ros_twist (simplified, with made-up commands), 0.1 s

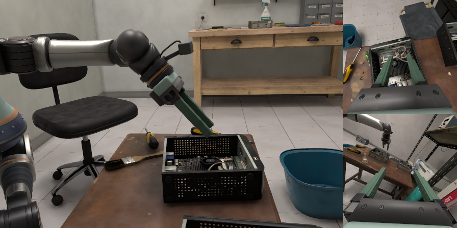R 393 21 222, 44 89 -7, 84 -39 38, 80. L 499 591 135, 35 55 -76, 85 -53 0, 40. Camera 1021 307 358, -89 35 -31, 38 92 -5

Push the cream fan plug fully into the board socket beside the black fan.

right_twist: {linear: {x: 0.000, y: 0.000, z: 0.000}, angular: {x: 0.00, y: 0.00, z: 0.00}}
right_gripper: {position: 0.080}
left_twist: {linear: {x: -0.005, y: -0.009, z: 0.009}, angular: {x: 0.00, y: -0.02, z: -0.02}}
left_gripper: {position: 0.075}
